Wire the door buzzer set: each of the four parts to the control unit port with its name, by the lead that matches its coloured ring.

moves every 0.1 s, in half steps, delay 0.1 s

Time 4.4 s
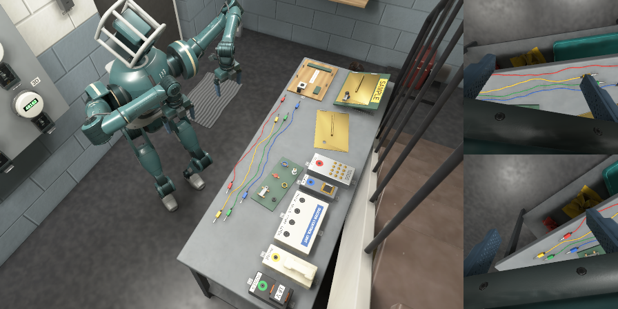C555 R435750467500600500577501563110e374707427 L486755525500600501577499564110e492702600

hold
B503498503
B512494512
B524488524
B536483536
B546479545
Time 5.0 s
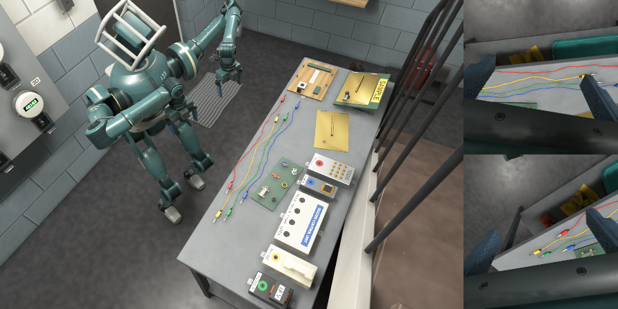C555 R440750462500600499574501567110e379707421 L488755523500600500574500568110e491702598

B553476552
B557474556
B558474557
B556475555
B550478550
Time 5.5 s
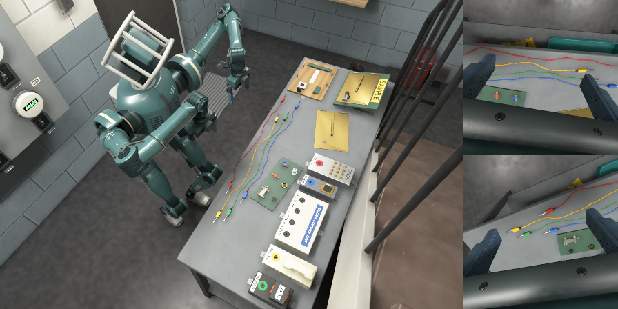C555 R464750444500600500559501580110e411707393 L499755513500600501558499581110e487702589

B543480543
B533484533
B522490522
B510496511
hold
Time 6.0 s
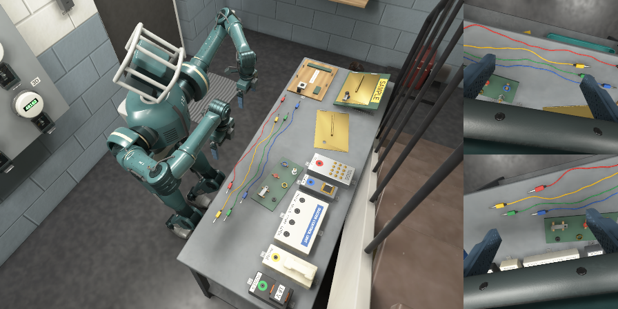C555 R482750436500600500548500587110e438707377 L507755509500600501547499588110e485702581

hold
hold
hold
hold
hold
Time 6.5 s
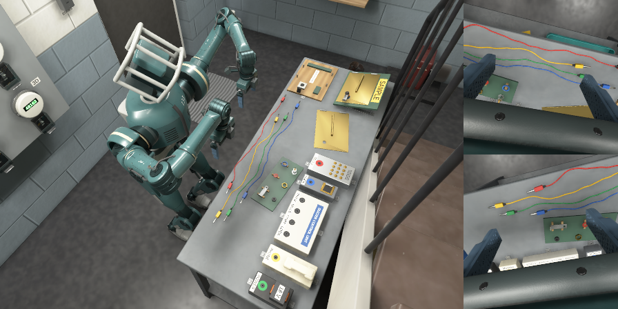C555 R482750436500600499548501587110e439707377 L507755510500600501547499588110e485702581

R502508499496508498460 L500510507502492496460
R505516496493516498460 L502522516501484492460
R509524496488524497460 L503536528502476489460
R514532495485530496460 L505546536504470485460
R517542492484532495460 L509558546505468484460
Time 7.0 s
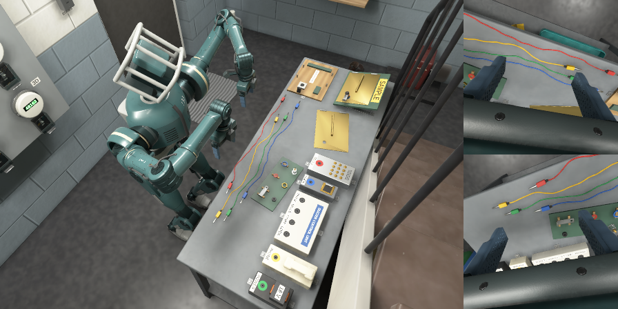C555 R483754436501600492560505580088e440706378 L508760514506600503535495594081e484706584

R519546488485530494460 L513564550505468484460
R516538491488526497460 L515556544503474488460
R512530493490520497460 L515542534503480490465
R511526494490518497468 L514536529503482490500
R512530493490520497500 L518538531504482489500e515660496
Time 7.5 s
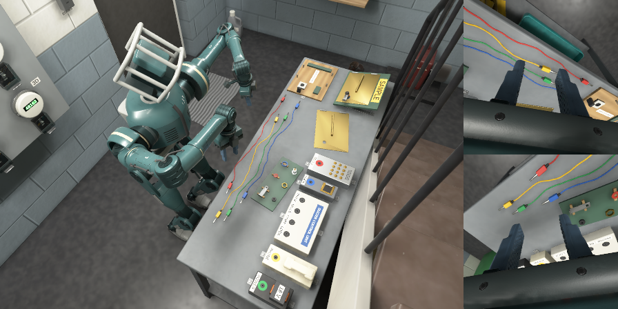C555 R487764433502598480578511562043e444706382 L511775525517598509509489599036e484727592

R517538492488524497500 L527548540503476488500e492654493
R520544490486528495500 L534556552505468486500e465606503
R520548490485532494500 L542556556506466485500e455550516
R519548488484532495500 L551552555507466482500e460508520
R519550488484532495500 L560548550507466482500e474486519
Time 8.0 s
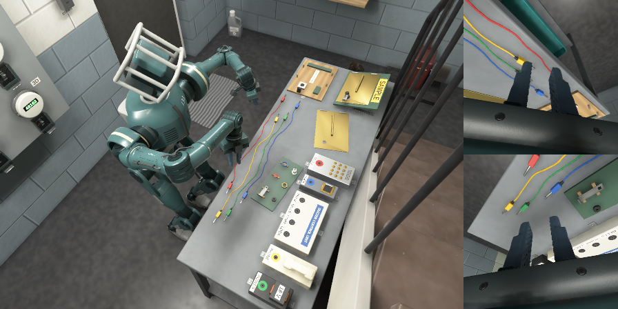C555 R492775431499595468591514538024e449709388 L520788537525595518482486597024e480759593

R520550490484532495500 L567544547505468484500e492480509
R518550491485532496500 L573536541505468484500
R518550491485532496500 L577532537505468484500
R517550490485532494500 L583526531505468484500
R516550491485532494500 L583522528505468484500e561376477
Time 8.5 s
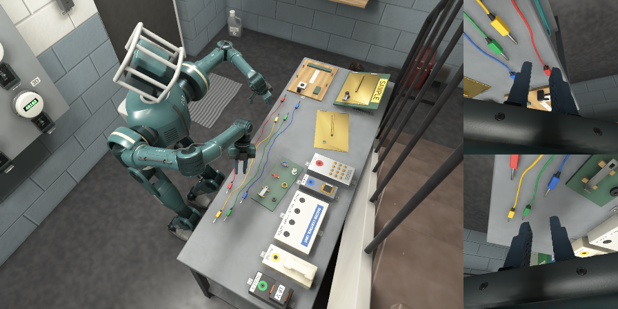C555 R497789428491589455599514507024e457715397 L538799549531589532451486586024e479753595

R516552491484532495500 L586516526505466484500e571360452
R515552494484532495500 L587516520504466485500e573386434
R514552495484532495500 L590516513502468483500
R509550496485530496500 L584518510502468483500
R508546497485530496500 L574524505504468485500
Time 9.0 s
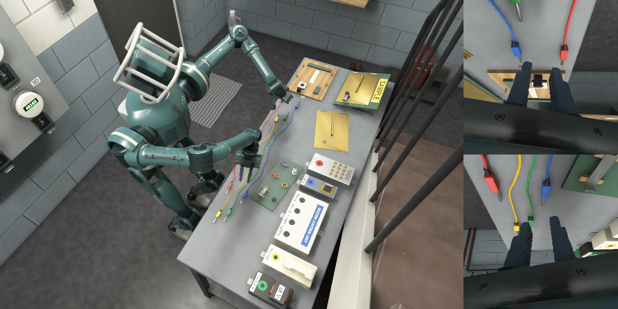C555 R501803426480582446597507475024e463725407 L562804555533582547426492566024e498724581

R506540498486530495500 L558530501504470485500e556490418
R503532500488526494500 L536532498503474488500e544494428
R500520500490520497500 L516528498503482490500e529500449
R499510498 L504516499501492494500e514500475
R500504500499502498500
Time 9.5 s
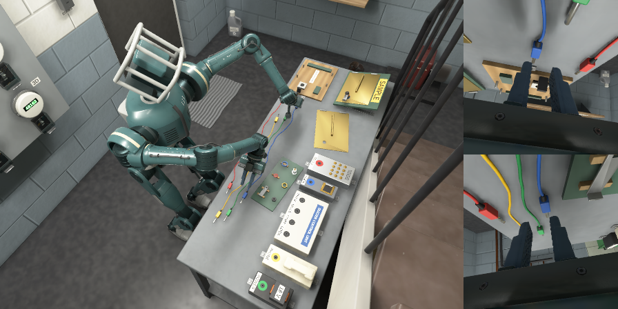C555 R502811425469576443588500453024e466735415 L573811555530577557412500547024e511721561

R500500500
L500498500500500500500
L503500500
R500502493 L505502504
R498504487 L509504508
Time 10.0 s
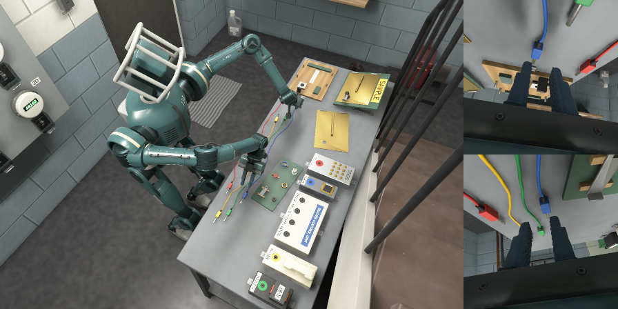C555 R502811425470577443588499453024e466736415 L573811555530576557412500547024e512721560

R497508480 L514506515
R496512478 L518512517
R496522478501502502500 L518522517e508508487
R497528480 L515530514500502500500e512506476
R499530486e497530490 L509532508e511506477
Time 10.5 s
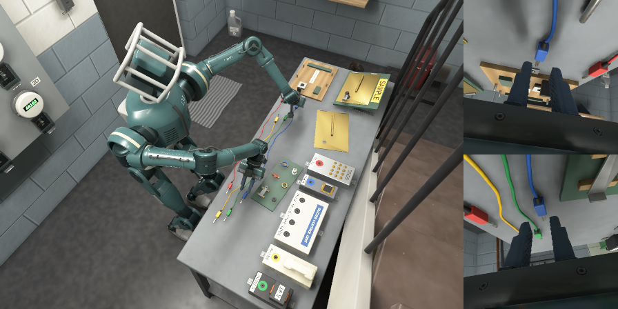C555 R501815420469577444588500452024e466737411 L577815559530577557412500547024e513723559

R499528496e498532494 L502530503e513502468
R499522498 L501522502e513490458
R502516499 L501514502e512488459
R500508500500502500500 Le506494478
hold
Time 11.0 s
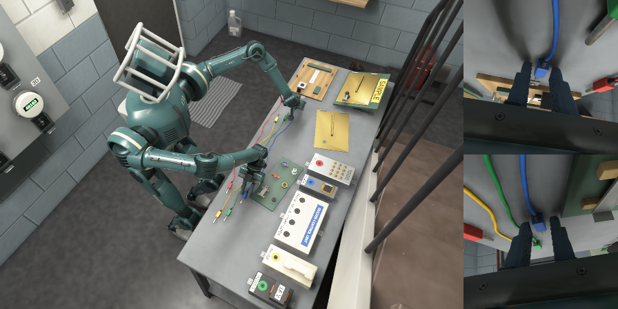C555 R501821418469577444588500452024e465743410 L578821560531576556412500548024e516722550

R500500500 L500500500
R500500500500500500476 L499500498500500500476
hold
L500500500
hold
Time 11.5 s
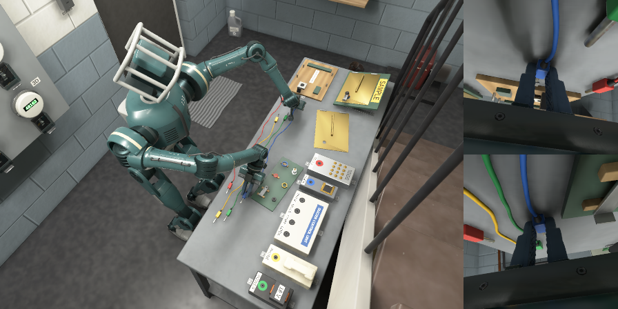C555 R501821418468577444587501451013e465743411 L578821560531576556412500548014e517722549

hold
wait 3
R502490499504502495500 L500484500493498500500
R502480499508506487500 L500466497484494502500
R499466498513510480500 L498446491477490502500
R500456497516512478500 L498432484474488502500
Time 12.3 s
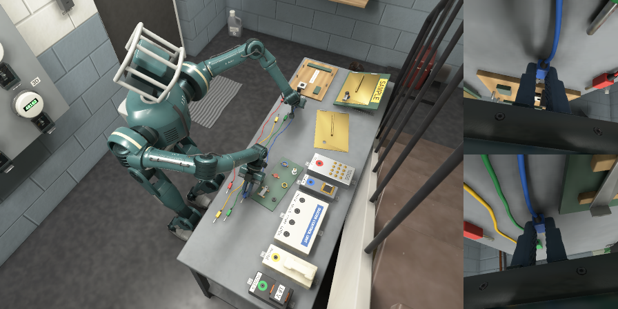C555 R501819418471579447586498450013e465740407 L578818560530580553411502546013e515719553

R504446495518512477500 L497418470471488501500
R505438494519512476500 L498410457470488503500
R506436491519514476500 L494414442470486503500
R509436488518514477500 L494420432471486501500
R511438484518512477500 L493430423472488503500
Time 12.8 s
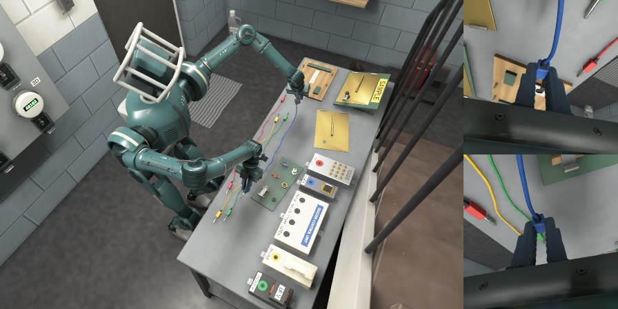C555 R502805417485592464578488439013e458727391 L577796550523592532407512534013e506710564

R511438482518512477500 L492438416470488503500
R514440479518514477500 L490448410470486503500
R519444476518514477500 L490454406470486503500
R521446472518512477500 L490460403470488503500
R523448468518512477500 L490466400470488503500
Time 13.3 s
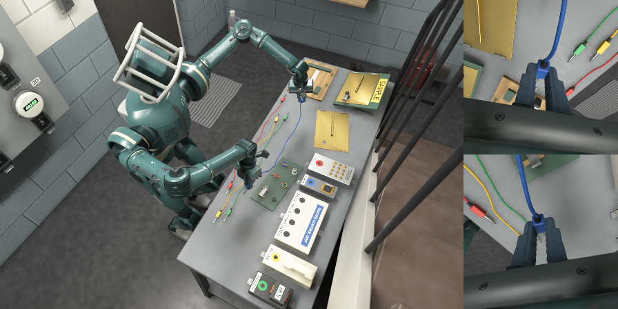C555 R505788412503598480567483428013e446718378 L575780527519598508403517518013e504705562

R527452465518512477500 L489472398470486503500
R529458461518512477500e458492467 L489478398470486503500
R533462458518512474500 L490482396470488503500
R534468455518514474500 L490486396468488501500
R535476454518514477500 L490490396470488500500
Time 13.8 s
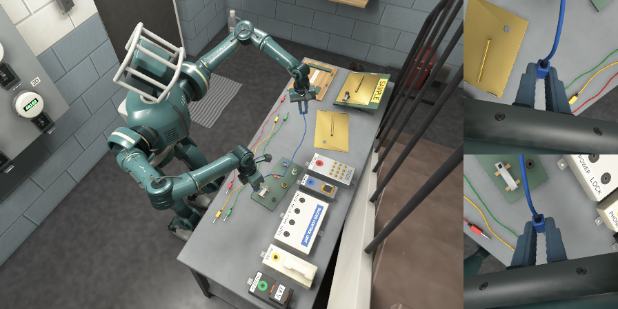C555 R513776402524597496554483418013e435716368 L572773499517597482402517501013e506703556

R539482451518512477500 L490494396470486503500e515508476
R539490449517512475500 L490498396470486503500
R539498449518512474500 L490502396468488501500
R539508449518512474500 L488508394468488501500
R537518450519514476500 L488514397470486503500
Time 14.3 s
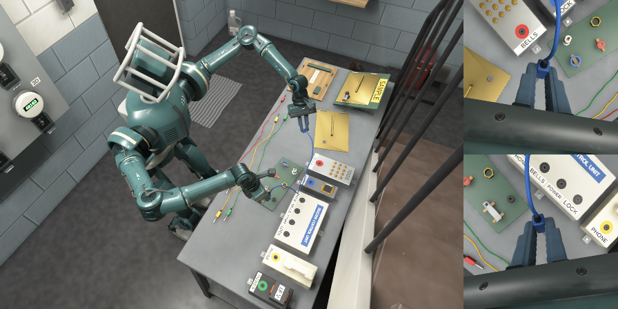C555 R523772389546589507540486410013e427722361 L569772471520589458402514484013e510705549

R535528454519514476500 L488520397470486503500
R530536460517512475500 L489528401468488501500
R523544471517512475500 L491536414468488501500
R516542481518512477500 L493542433471488501500
R508536491514510479500 L495542456476488501500
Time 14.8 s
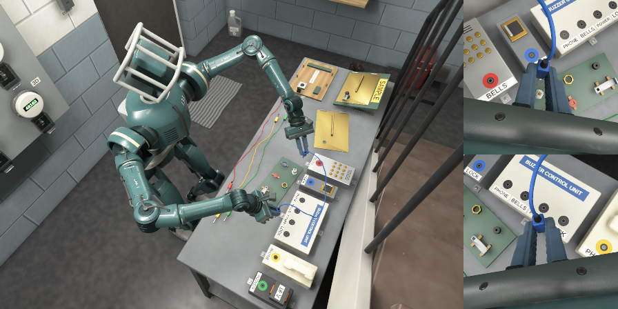C555 R531780377566574514527494404013e422734356 L566779444524574437405505469013e515709537

R502526496512508483500 L499538478480492500500
R498514501 L500522493487496500500
R500504500502502496500
hold
hold
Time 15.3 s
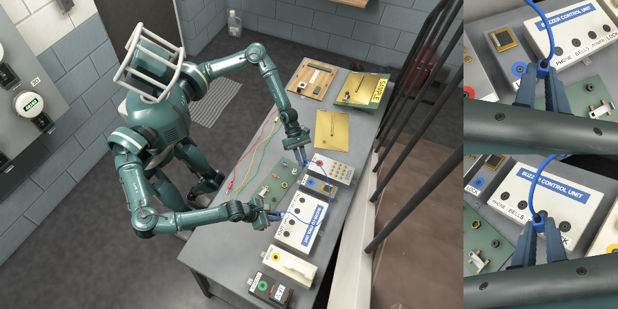C555 R533786376575564516521500402013e419740354 L566786437528564429407500463013e518715534

hold
hold
hold
hold
R500488503 L500484503
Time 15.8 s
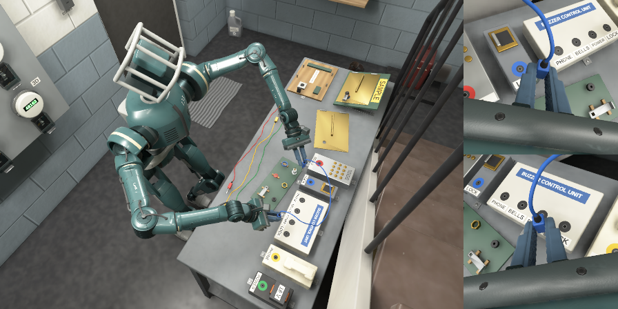C555 R532786376575564516521500402013e419740354 L566786437528564429407500463013e518715534

R500476503 L496466508
R495464506e497476500 L488452524
R492454513 L481446542
R485448526 L473448567
R477450539 L464452586
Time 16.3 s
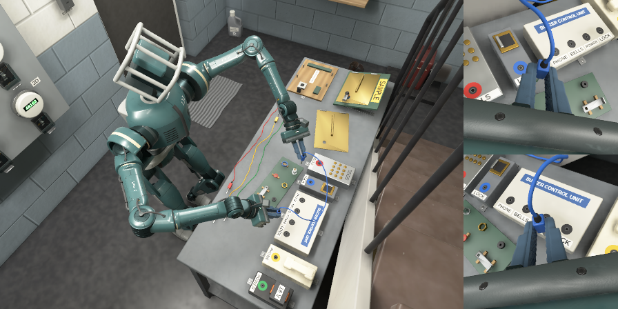C555 R532779378575564516521500402013e418736354 L563777442529564429407500463013e514708540

R470456550 L457462597
R467464557 L455472601e447498609
R467474559 L456480602
R465480561 L458486601
R467484557 L458488591
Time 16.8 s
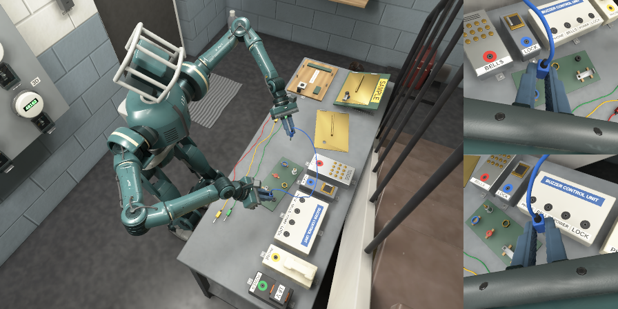C555 R524768391575564516520500402013e414730353 L553767468529564429407500463013e501705568

R471488551 L462490583e439560593
R476490545 L469494573
R480492537e504484505 L477496557
R484496529e504486505 L479496546501502502500e461540539
R485496526 L481498542e459506528
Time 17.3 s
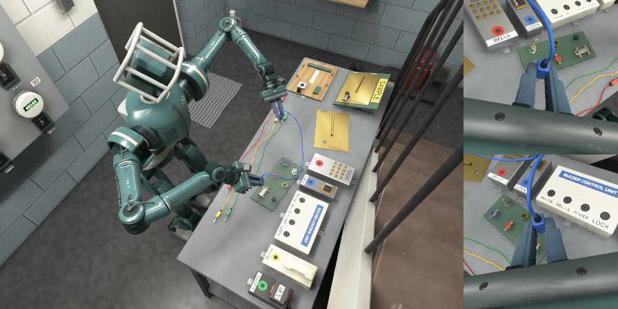C555 R517765404575564516520500402013e414727354 L544765489529564429407500462013e485720590

R485494526 L482496543e454478519
R482492533 L478494554502500499500e442466519
R477490539 L473490567
R477486539 L475488566
R481488532498500501500 L478490551
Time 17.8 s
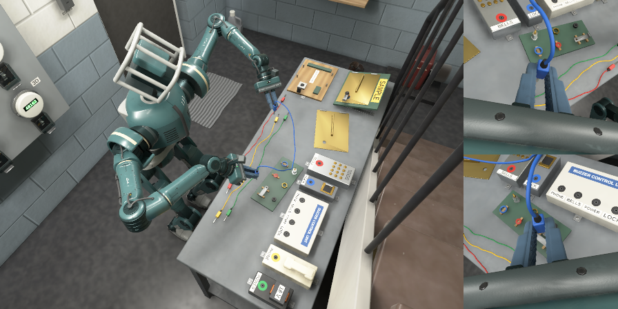C555 R512763413575564516520500402013e415725354 L538763503528564429407500463013e471716596

R490492517 L487494530
R498498507
hold
hold
hold
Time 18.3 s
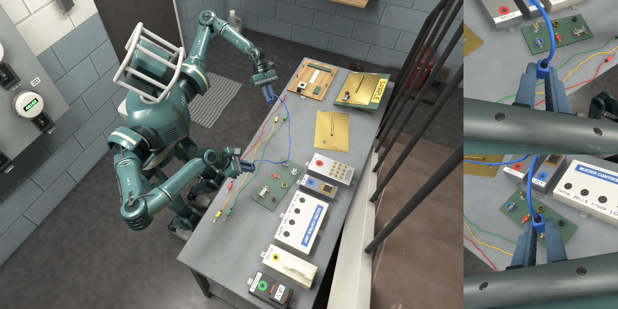C555 R509761417575564515520500402013e416723355 L534761511528564429407500463013e462714598

hold
Le501514504
Le503532510
Le506540511
Le506538508
L500500500e506542508
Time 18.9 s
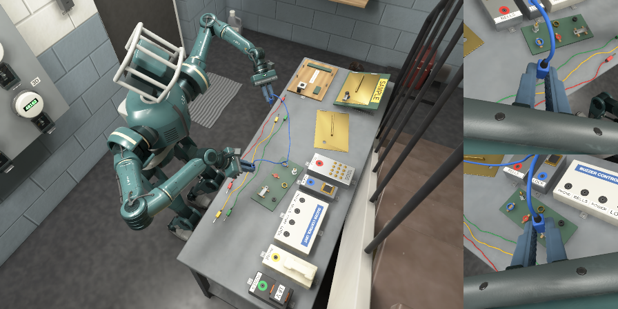C555 R509761417575564515520500402013e416723355 L534761511528564429407500463013e463720600

Le505538506
L500498500e505532504
Le507534502
Le507536502
Le505534504
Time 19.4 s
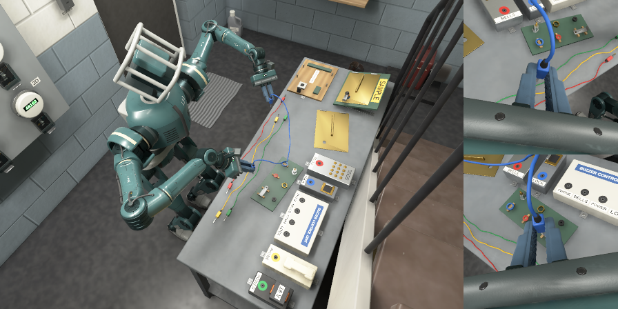C555 R509761417575564515520500402013e416723355 L534761511528564429407500463013e464730601

Le506530501
R500500500 Le507528500
L500500500e507528500
Le509524498
Re500500500 L500500500502500499500e506520498
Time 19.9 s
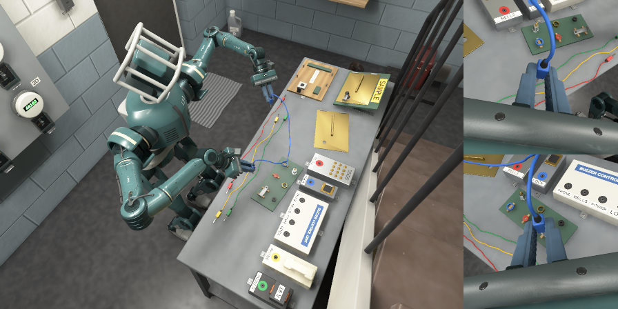C555 R509761417575564515520500402013e416723355 L534761511528564429407499463013e466738602

Le503518498
hold
hold
hold
R508496494 L510496490
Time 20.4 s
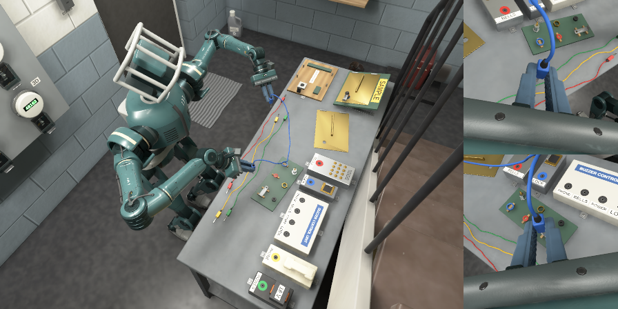C555 R509761417575564515520500402013e416723355 L534761511528565429407500463013e467741601

R516494488 L523492478
R526494478 L533492461
R532494469 L534494445
R535498457 L538498427
R538502447 L541502415497500500500
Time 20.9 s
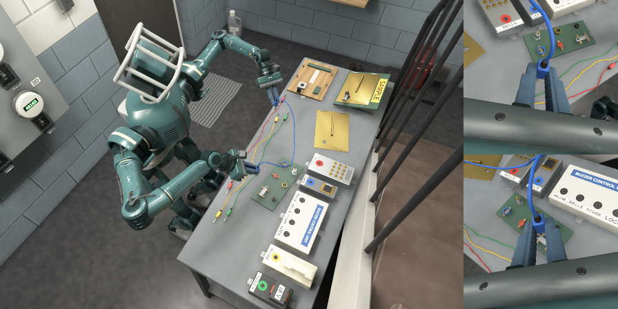C555 R514760413575564515520500402013e417723356 L540760503528565429407500463013e477739597

R536508441e495506496 L541506407
R533512441e496504498 L538510407
R529516441 L534512408
R529520441 L534516408
R527524443 L534520408
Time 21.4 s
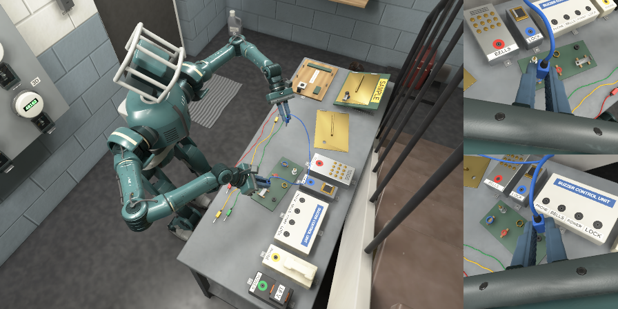C555 R524763398575564516521500402013e416726355 L551762479528564429407499463013e499738582

R525530444 L532524406
R522536446 L529528409e549498421
R520540450 L529534411
R518546457 L528540414
R515552464 L526548418
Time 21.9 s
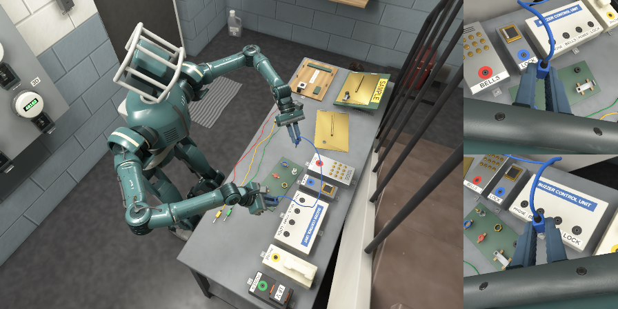C555 R530771383575564516521500402013e417732354 L560769454528564429407500463013e514739561

R510552473 L521554434
R505548484 L516556451
R502540493 L510552473
R502530496 L505540486
R499516498 L502522496
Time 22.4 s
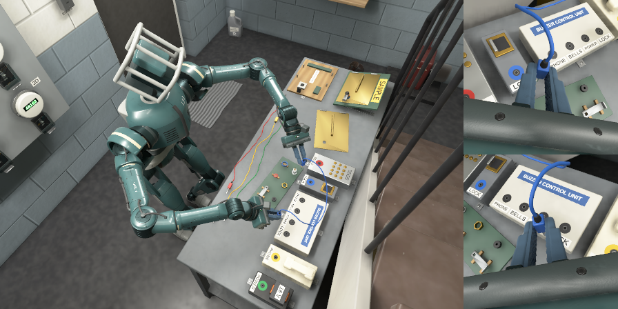C555 R532784376575564516521500402013e419739354 L565783437528564429407500463013e520744545

hold
L501500502498502501500
hold
L500498500500500500500
hold
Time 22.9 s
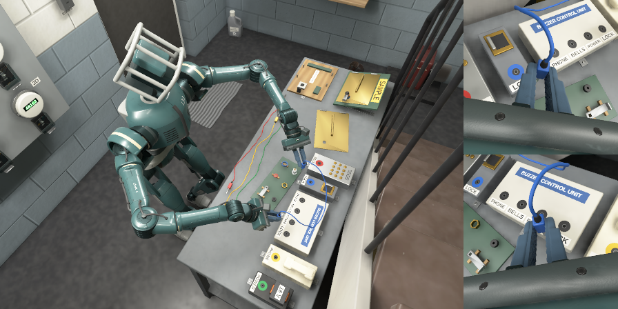C555 R532786376575564516521500402013e419740354 L566786437528564428407499464013e520746544

L498500501
R503502498 L503502500
R518510487502500499500 L521510494
R532520476 L539520486
R539534469 L550538483502500499500
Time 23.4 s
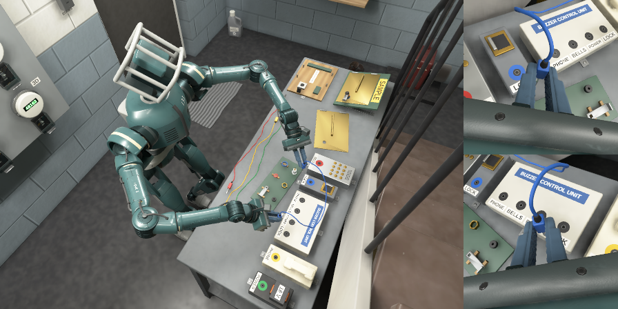C555 R534787375575564516521500402013e420741355 L567787437528564428407499463013e520746543

R536546468500502500500 L548548484
R525552477 L534554489
R513556488 L518558494
R505548496 L509552498
R502540499 L503540500
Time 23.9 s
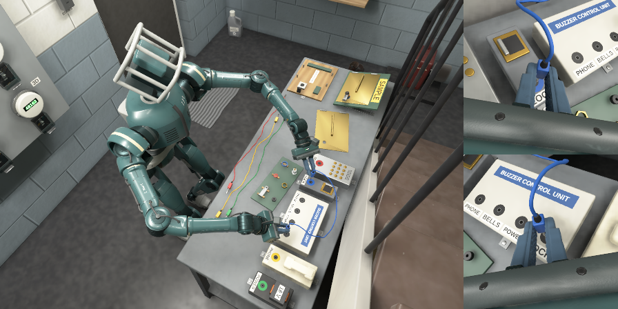C555 R541799369575564516520500402013e427749359 L577800433528565429407500464013e520754534

R500522500 L500522500
hold
hold
hold
hold
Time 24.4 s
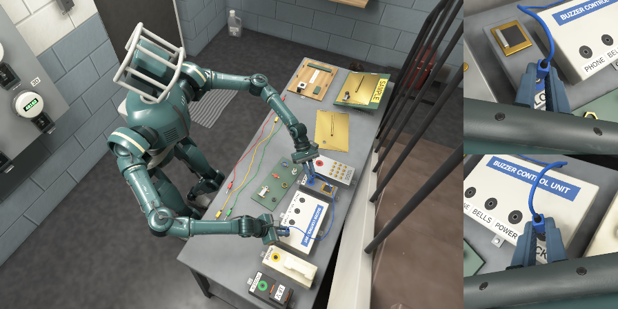C555 R542805369575564516520500402013e428752360 L577805433528564429407500464013e520757533

hold
R499516498 L501514502
R499530498 L500530503
R499542498500500503500 L500540503
R500546500499500506500 L500548503506500501500
R499552498 L500550503
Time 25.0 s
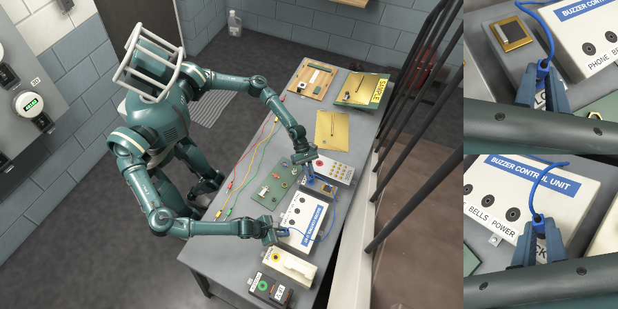C555 R542807369576563516520500402013e428755361 L577808433529563428407501463013e519759532

R499554498499500508500 L501556504509500506500
R497542500 L501544504
hold
R499544498500500510500
hold
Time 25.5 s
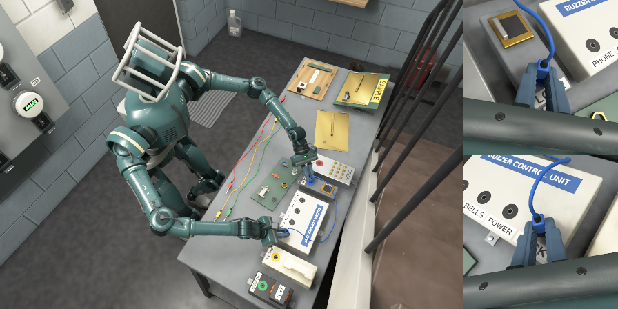C555 R542810369576563515520499402013e428757361 L577811433529563428407500463013e519761531

hold
R499532498500500507500 L500528503507500502500
R499520498e500492500 L500518503
R499508498501500504500e503488498 L501508502504500502500
R500498500 L501498502
R500496500 L500496503503500500500
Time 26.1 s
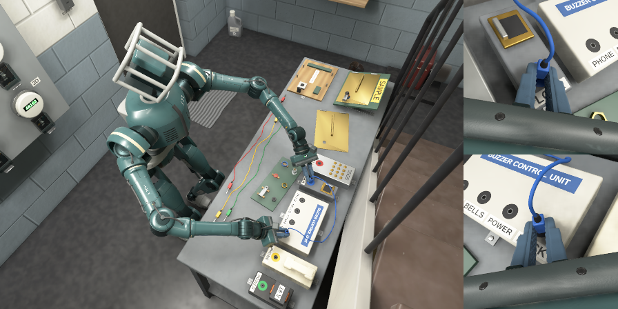C555 R542810369576563516520500402013e428755361 L577811433529563428407500463013e519760532

hold
hold
L498498501500500500500
hold
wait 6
R500496500500500500511 L500498500500500500511
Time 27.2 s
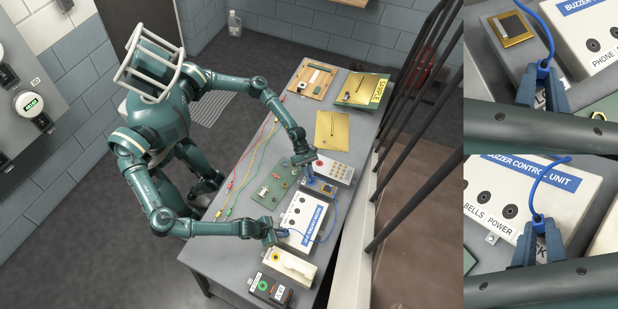C555 R542810369575564516520500402013e428754361 L577811433528564429407500463013e519760532

hold
hold
hold
hold
R493498500 L498496507
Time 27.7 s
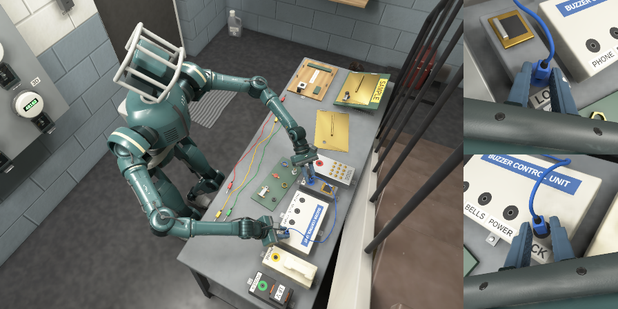C555 R542809368575564515520500402024e428754361 L577811433528564429407500463024e519760532

R487492500500500503500 L493486518503502500500
R479486498495498506500 L491478532509504498500
R472480499491494512500 L488476541514506499500
R462476503486490518500 L485474556522508499500
R455474506482486523500 L481474569530512497500
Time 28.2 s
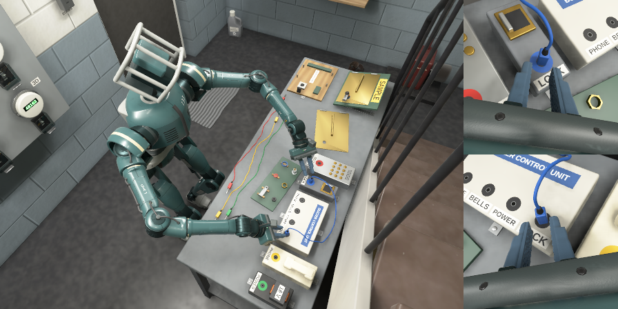C555 R536806368571569514523497403024e426750358 L575806441526569433406503466024e519756538

R450474513480484527500 L482474576535514497500
R448478517480484530500 L482480580536516498500
R447482519477484529500 L484484582536516498500
R449484523479486528500 L482488580536514498500
R449488525479486528500 L482490580536514498500
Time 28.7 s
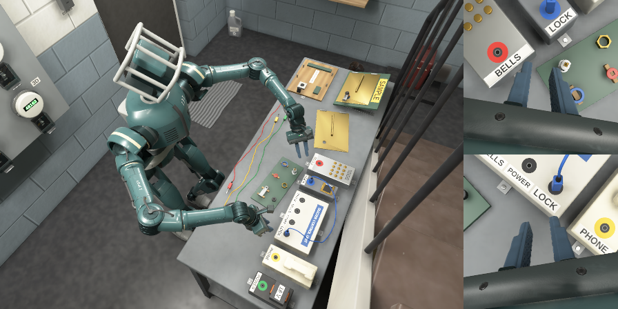C555 R523799372549587508538486409024e423738357 L570800462521587455403514482024e519746548

R450490530479484528500 L484490582536514498500
R451492531479484528500 L486494582536514498500
R451494531479484528500 L486496582536514498500
R452498533480486530500e523468518 L485498581536514498500
R452500533480486530500e528470521 L485500584536514498500
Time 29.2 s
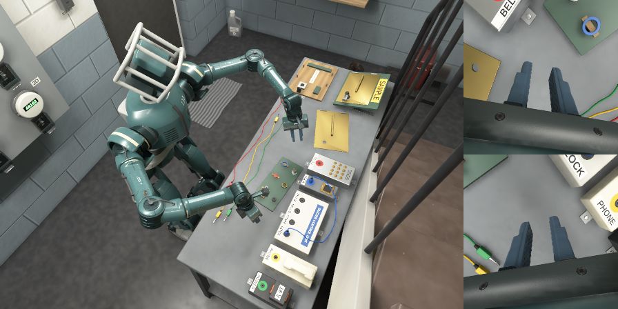C555 R509797380525597495555481419024e426730359 L565798484518597483402518500024e516740556

R452502536479484528500e529476523 L486502582536514498500
R453506537479484528500e531480525 L486504582536514498500
R456508538480486527500 L486504582536514498500
R456510538479486528500 L486508582533514498500
R457514537479484528500 L487512580533514498500
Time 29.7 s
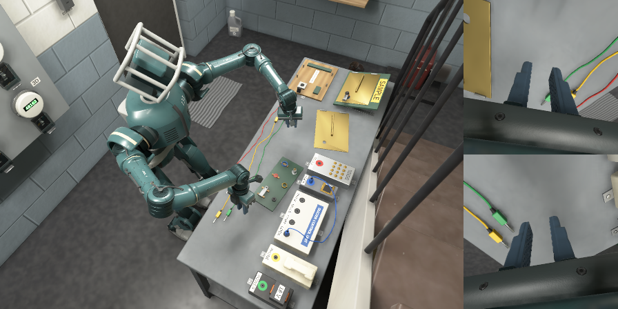C555 R497798390501597477570483431024e434723365 L561798506519597513403517520024e513737562

R457518537479484528500 L487514580536514498500
R459524535480486527500 L488518578536514498500
R462530536480486527500 L488524578536514498500e489502518
R468534531480486530500 L490532570535514497500e493500510
R477538522479486528500 L490536557535514497500e500504500
